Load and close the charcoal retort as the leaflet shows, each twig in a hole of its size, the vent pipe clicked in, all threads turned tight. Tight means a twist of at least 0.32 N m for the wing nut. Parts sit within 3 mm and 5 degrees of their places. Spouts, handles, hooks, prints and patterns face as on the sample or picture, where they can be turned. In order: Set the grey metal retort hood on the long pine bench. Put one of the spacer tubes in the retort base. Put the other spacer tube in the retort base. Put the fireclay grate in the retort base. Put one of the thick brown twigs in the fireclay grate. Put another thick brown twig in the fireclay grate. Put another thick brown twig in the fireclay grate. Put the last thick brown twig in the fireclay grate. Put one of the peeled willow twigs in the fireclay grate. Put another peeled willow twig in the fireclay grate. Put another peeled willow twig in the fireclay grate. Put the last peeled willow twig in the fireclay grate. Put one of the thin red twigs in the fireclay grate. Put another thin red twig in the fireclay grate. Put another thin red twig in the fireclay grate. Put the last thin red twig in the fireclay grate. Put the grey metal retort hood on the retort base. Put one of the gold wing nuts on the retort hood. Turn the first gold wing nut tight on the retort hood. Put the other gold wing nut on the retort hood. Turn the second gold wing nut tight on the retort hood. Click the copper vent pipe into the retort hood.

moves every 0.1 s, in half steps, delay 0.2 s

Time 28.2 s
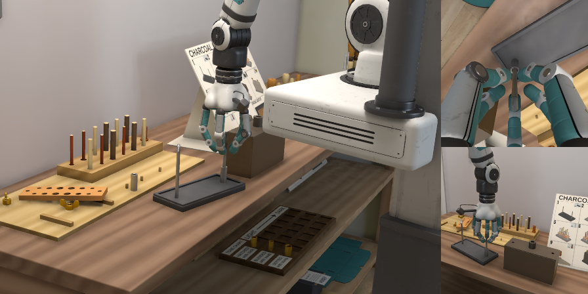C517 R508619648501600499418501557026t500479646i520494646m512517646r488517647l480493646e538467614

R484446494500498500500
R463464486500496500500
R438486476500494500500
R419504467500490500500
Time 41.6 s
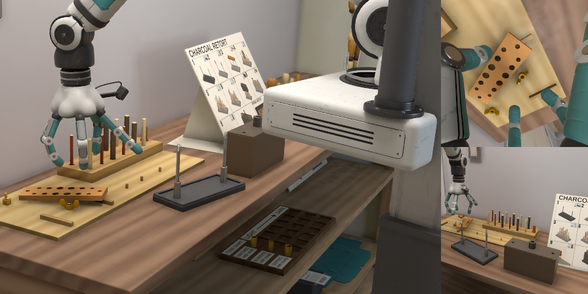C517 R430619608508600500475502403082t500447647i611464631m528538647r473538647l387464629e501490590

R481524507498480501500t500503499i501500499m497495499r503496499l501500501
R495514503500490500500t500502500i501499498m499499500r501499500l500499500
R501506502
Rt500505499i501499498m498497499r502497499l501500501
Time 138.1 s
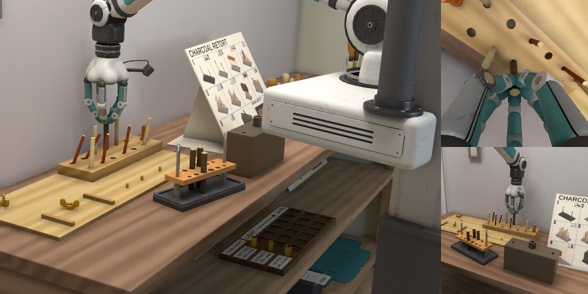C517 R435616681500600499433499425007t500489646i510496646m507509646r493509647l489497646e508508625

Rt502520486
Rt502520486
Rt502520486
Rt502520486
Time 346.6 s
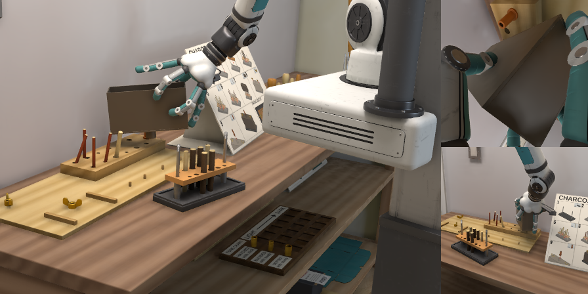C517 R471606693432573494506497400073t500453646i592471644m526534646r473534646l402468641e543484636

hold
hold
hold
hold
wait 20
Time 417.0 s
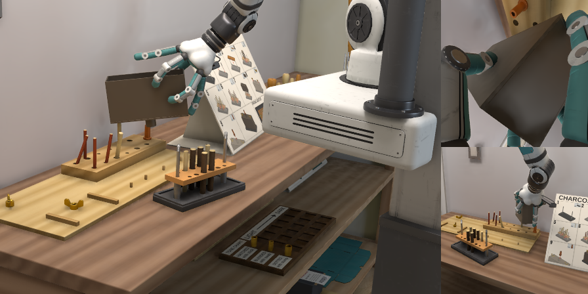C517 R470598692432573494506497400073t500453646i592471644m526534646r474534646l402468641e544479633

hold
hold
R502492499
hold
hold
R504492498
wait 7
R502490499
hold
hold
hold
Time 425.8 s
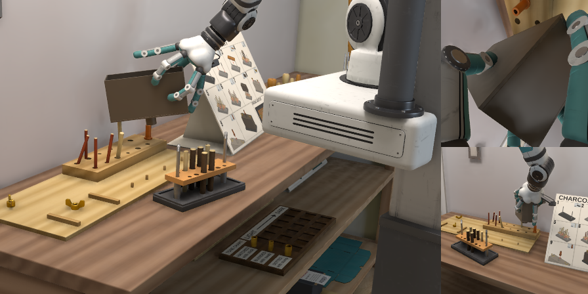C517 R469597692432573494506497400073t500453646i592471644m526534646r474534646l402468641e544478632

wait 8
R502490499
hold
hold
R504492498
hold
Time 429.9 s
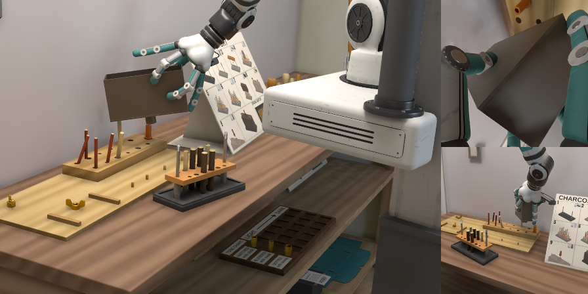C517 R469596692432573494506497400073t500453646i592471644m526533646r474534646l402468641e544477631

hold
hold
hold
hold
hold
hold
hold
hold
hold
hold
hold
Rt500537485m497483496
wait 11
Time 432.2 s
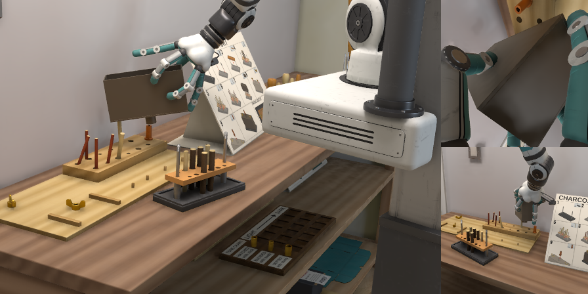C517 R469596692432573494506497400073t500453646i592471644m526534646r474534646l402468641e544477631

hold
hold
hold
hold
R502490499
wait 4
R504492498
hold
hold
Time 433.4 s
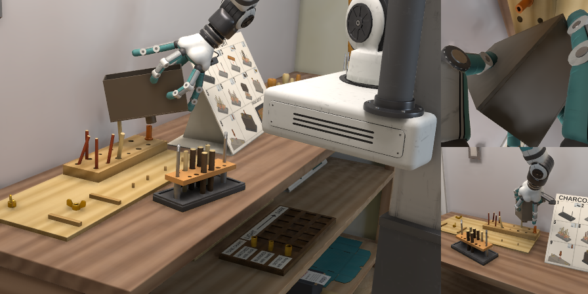C517 R469596692432574494506497400073t500453646i593471644m526534646r474534646l402468641e544477631

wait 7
R502490499
hold
hold
hold
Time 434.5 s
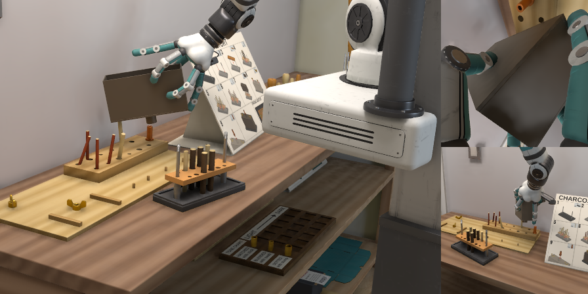C517 R469596692433574494506497400073t500453646i593471644m526534646r474534646l402468641e544477631

hold
hold
hold
hold
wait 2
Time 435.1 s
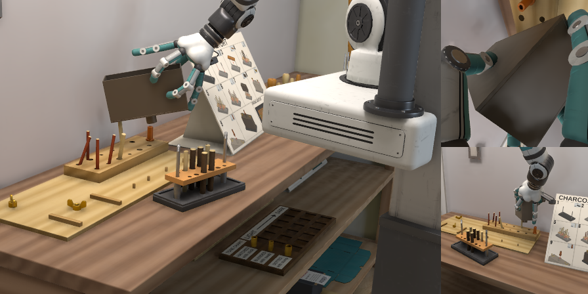C517 R469595692433574494506497400073t500453646i593471644m526534646r474534646l402468641e544477631

hold
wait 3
R503492496
hold
R502492499
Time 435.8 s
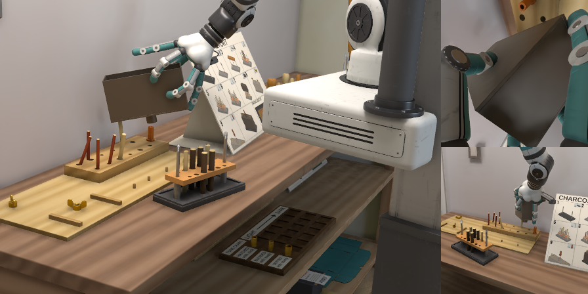C517 R469595692432573494506497400073t500453646i593471644m526534646r474534646l402468641e544477631

hold
hold
hold
hold
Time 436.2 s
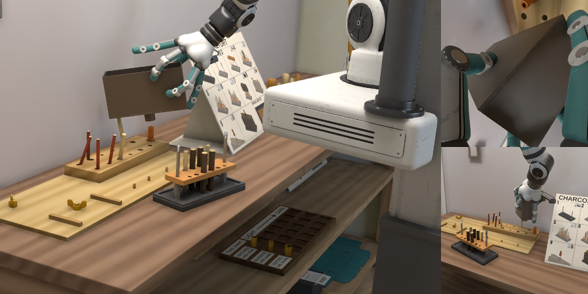C517 R469594692432573494506497400073t500453646i592471644m526534646r473534646l402468641e545477631

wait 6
R501494497
Rm499482496
hold
hold
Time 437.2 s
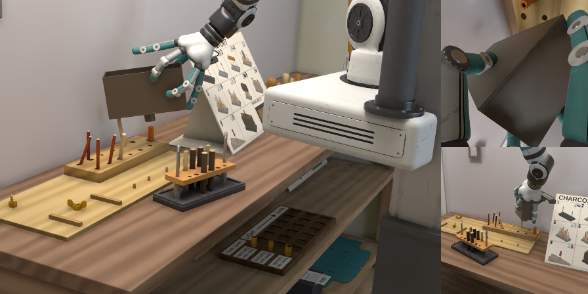C517 R469595691432573494506497400073t500453646i592471644m526534646r473534646l402468641e544477631

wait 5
R506504499500500504500
R510512498501502506500
R514520498500502509500
R516522497501502511500
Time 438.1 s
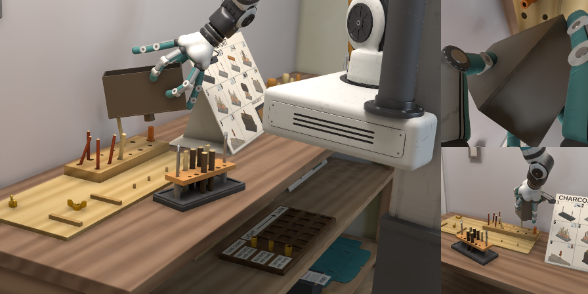C517 R469595691431572494506497400073t500453646i592471644m526534647r473534646l402468641e545477631

R516526497501502511500
R515524495501504511500
R515526495501504511500
R516526497501502511500
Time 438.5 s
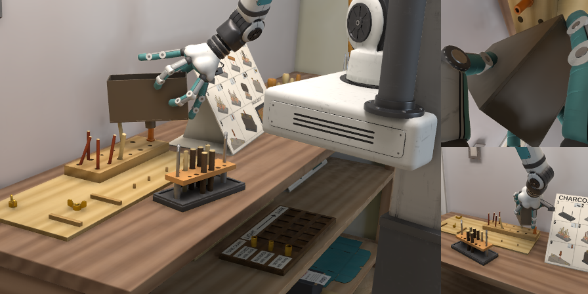C517 R472601691426567495505498400073t500453646i592471644m526534647r473534646l402468641e546481635

R516524497501502511500
R517518494500504509500
R517508490
R520496486499504503500
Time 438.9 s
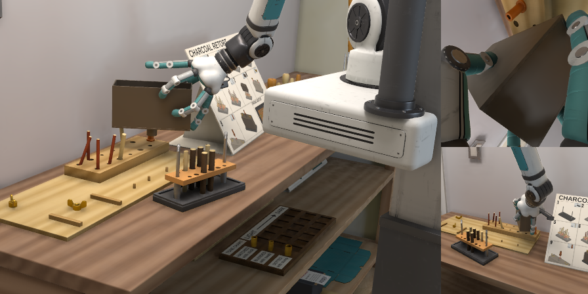C517 R474606691421561497503498400073t500453646i592471644m526534647r473534646l402468641e547484638

R523492483500504500500
R526494481500504500500
R530498479
R530500479501504502500
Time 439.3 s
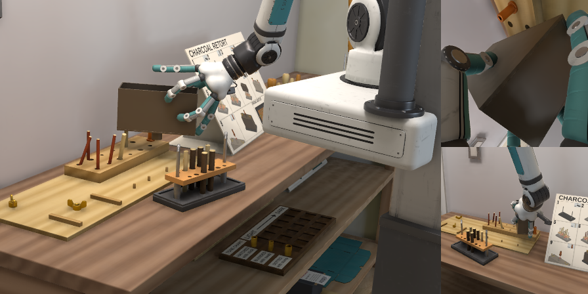C517 R478607688420560499500498400073t500453646i592471644m526534647r473534646l402468641e549483638

R525498484
R520498486
R515498491
R512498492
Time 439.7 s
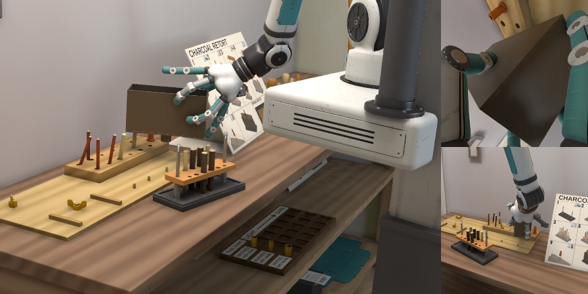C517 R484607684420560501497498400073t500453646i592471644m526534647r473534646l402468641e551481637

R508498494
R505496497
hold
R500496500
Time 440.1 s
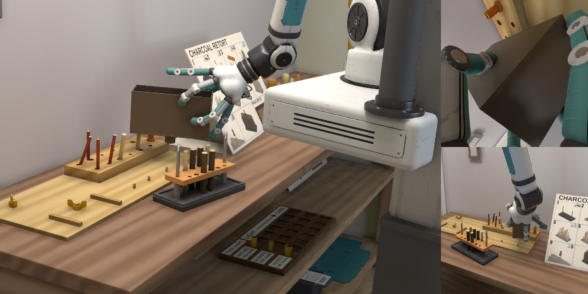C517 R487608683420560501497498400073t500453646i592471644m526534647r473534646l402468641e552480637

hold
hold
hold
R504496498
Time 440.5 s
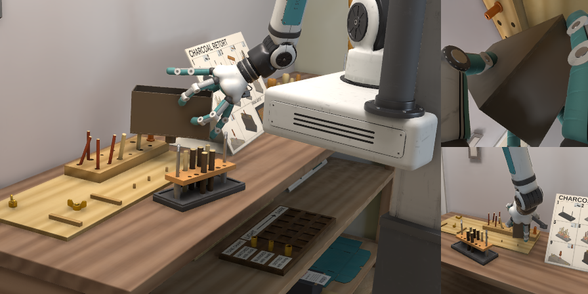C517 R486607683420560501497498400073t500453646i592471644m526534647r473534646l402468641e552480637

R505496497500502500500
R505496497
R505496496499500498500t499537484m499481494
R505496497
hold
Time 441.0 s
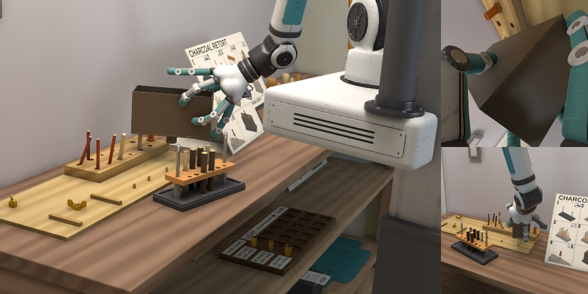C517 R487607683420560502497498400073t500453646i592471644m526534647r473534646l402468641e552480637

R504496498
hold
hold
hold
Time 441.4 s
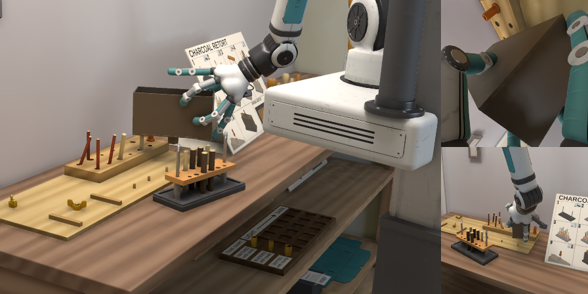C517 R488607683421561501497498400073t500453646i592471644m526534646r473534646l402468641e553479636

R497494499
R494488501
R496478502
R500470500499500503500
R501468497
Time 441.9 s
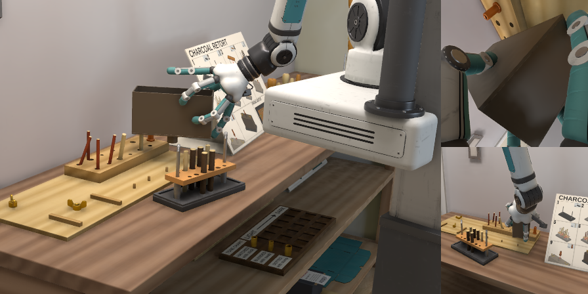C517 R487607683421561501497498400073t500453646i592471644m526534646r473534646l402468641e552479636

R502468499501500502500
R504474498
R502478499
R501486497
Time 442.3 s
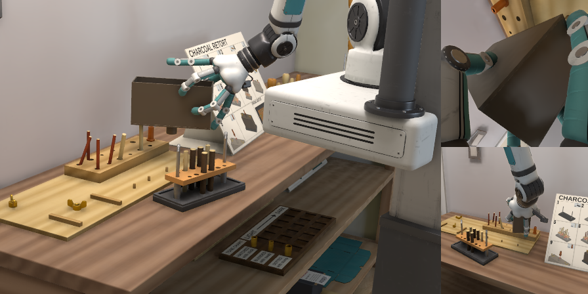C517 R487601683421561501497497400073t500453646i592471644m526534646r473534646l402468641e554475633

hold
hold
hold
hold
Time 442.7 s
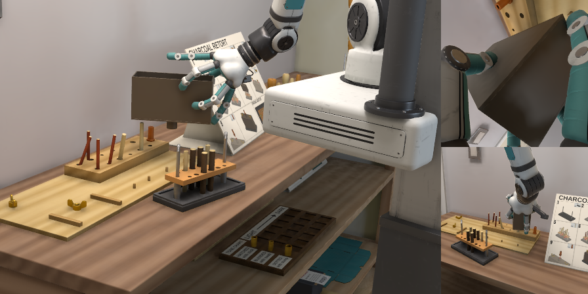C517 R487598683421561501497497400073t500453646i592471644m526534646r473534646l402468641e554473631

hold
hold
hold
R502486499
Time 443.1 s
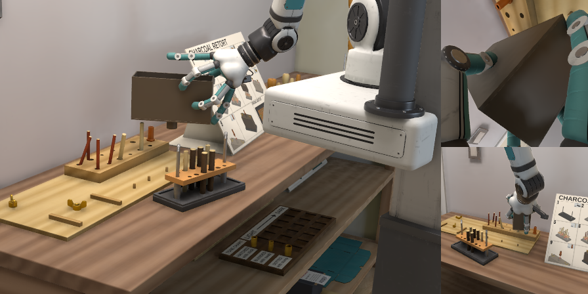C517 R487598683421561501497497400073t500453646i592471644m526534646r473534646l402468641e554473631

R504476498503498501500
R512472501513488500500
R520478504527476501500
R529488506543464498500
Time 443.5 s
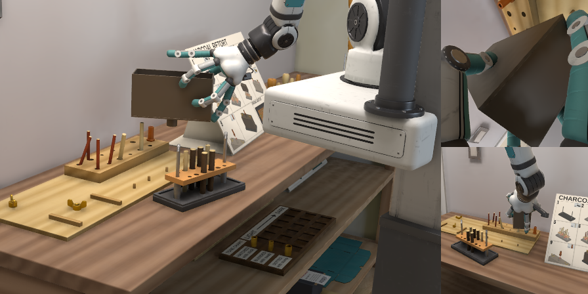C517 R487596683421561501497498400073t500453646i592471644m526534646r473534646l402468641e555472630

R536500507554454497500
R539506508556450498500
R539508508556448498500
R540506506556448498500
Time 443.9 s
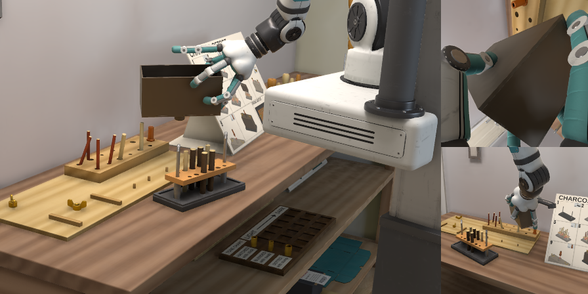C517 R492594684422562499523527406073t500453646i592471644m526534646r473534646l402468641e558471629

R540504506555448501500
R539504508555446501500
R539506508555446499500
R539506508555446499500
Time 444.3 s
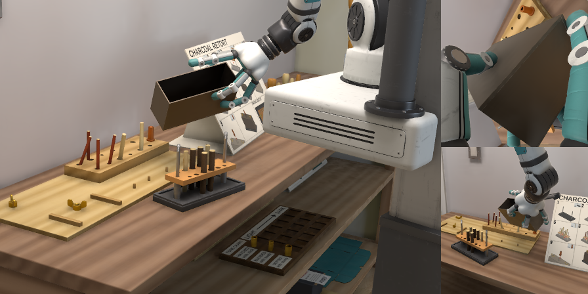C517 R501596686424565495554559441073t500453646i592471644m526534646r473534646l402468641e561472631

R538506506554444501500
R538506506554444501500t499537484m500481495r508469487
R539506508552444502500
R539504508552442502500
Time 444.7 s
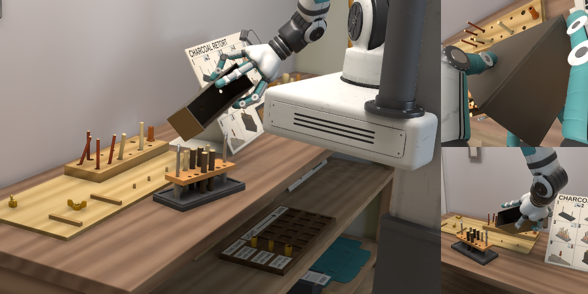C517 R509598688427568492569573496073t500453646i592471644m526534646r473534646l402468641e564473633

R541506507552442502500
R540506506550442503500
R539506508549442501500
R539506508547440502500
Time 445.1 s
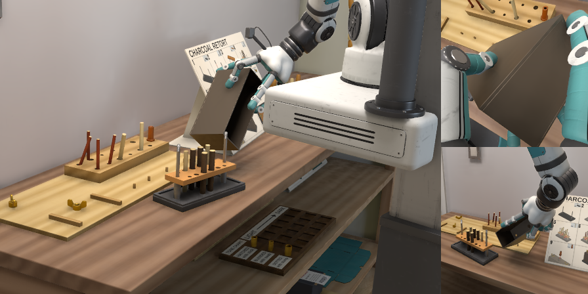C517 R519600690432572488554561558073t500453646i592471644m526534646r473534646l402468641e568475635

R538504506548438504500
R538504506546438505500
R538506506545438506500
R539506508545438506500
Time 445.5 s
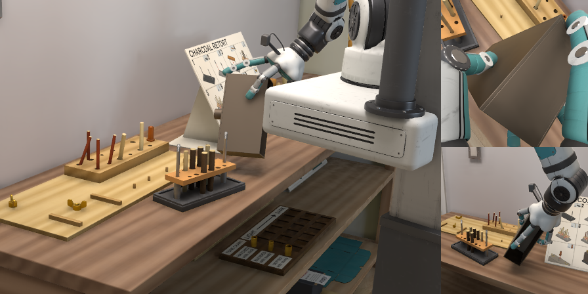C517 R527602692436576485517533593073t500453646i592471644m526534646r473534646l402468641e571476637

R538506506542442505500
R526510503528458503500
R513512500514478502500
R506508499507492501500
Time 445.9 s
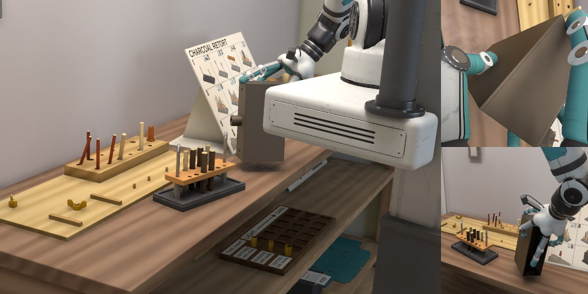C517 R535604693441579482478505597073t500453646i592471644m526534647r473534646l402468641e573478638

hold
R501496497500500500500
hold
hold
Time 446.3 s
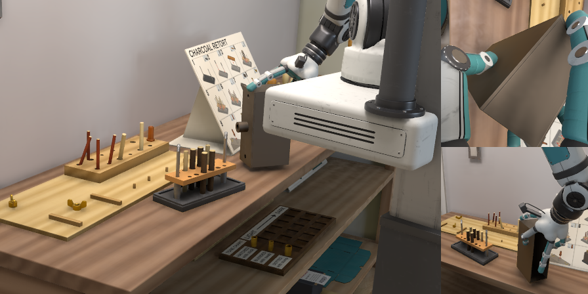C517 R537607694442580482468498595073t500453646i592471644m526534647r473534646l402468641e573479639

R500502496498500501500
R500506496
R500508496499500503500
R500506496
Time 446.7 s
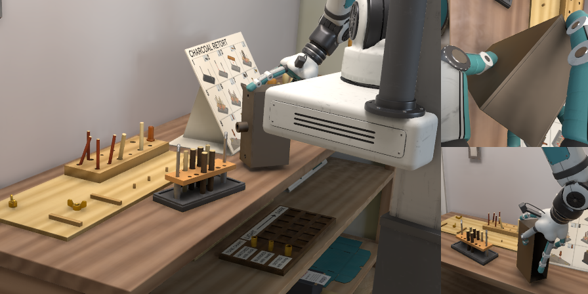C517 R536607694442580481468499595073t500453646i592471644m526534647r473534646l402468641e573479640

R500506496499500503500
R501504497
hold
hold
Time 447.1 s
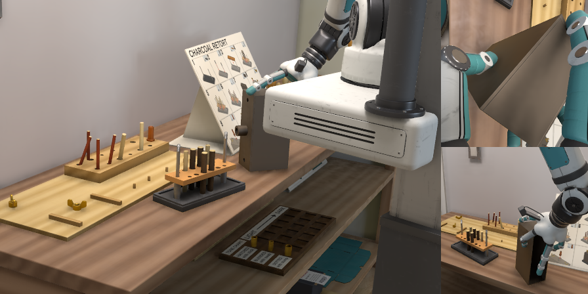C517 R536609693441579481467499595073t500453646i592471644m526534647r473534646l402468641e573481641

R499498498
hold
Rt499529490i498500501m496487497r510477491l499500499
R501500497t500510498i499500500m500495499r502492498
Rt500499500i499500500m501500500r499500500l499500500
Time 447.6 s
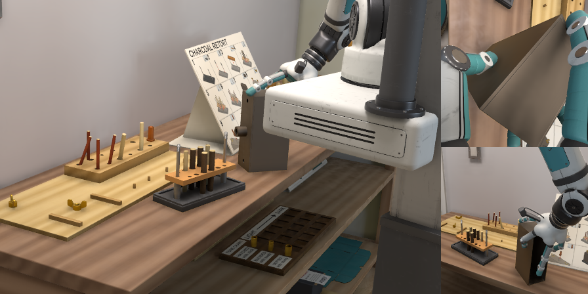C517 R536610693441579481467499595073t500453646i592471644m526534647r473534646l402468641e574481641

R501498497i499500500r499500500
Rt500499500m501500500r499500500
Rm501501500r499500500
Rt500498500m502502500r497501500l500499500
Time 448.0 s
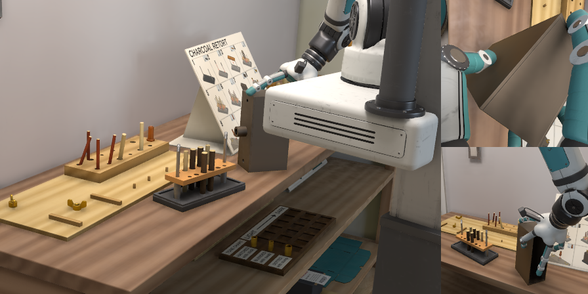C517 R536610693441578481468499595076t500451647i592471643m527535647r473536646l403469642e574481642

Rt500494500i504499498m505508500r494506500l495498497
Rt500489500i511496494m507510500r491511500l491497493
Ri515494490m506510500r493511500l493498495
Rt500496500i513495491r497507500l490497491
Ri510496492
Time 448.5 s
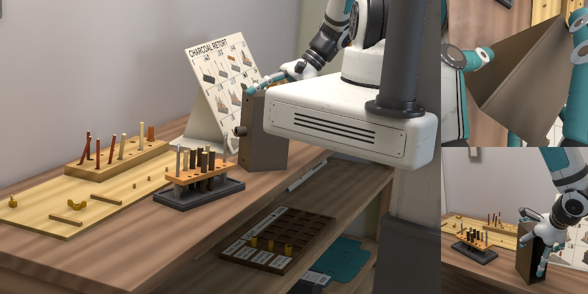C517 R536610693441578480467499595095t500442647i599468640m532543647r467543646l398467638e574481642

R502496499t500501500i506498494
R506490499l495499496
R514480502i502499498
R527464505i502499498
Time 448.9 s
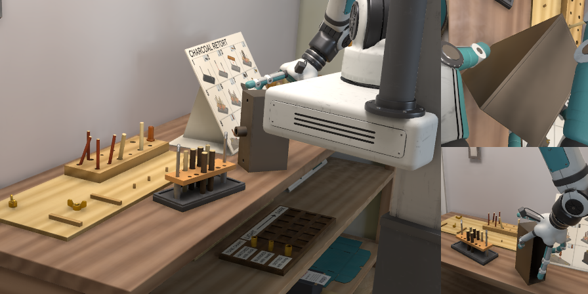C517 R536610693441578480467499595102t500440647i611464631m535547647r465548646l390464631e574481642

R535452508
R536448505499500498500i502500498
R533448496498498496500i502500498
R523446474494496492500
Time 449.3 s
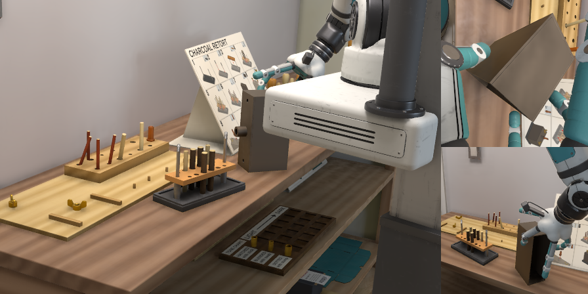C517 R541603695441578481468499595102t500441647i611464631m535547647r465548646l387464629e576478639

R514444449490494487500
R507440430488492484500
R508434423486492480500
R504432419483490473500
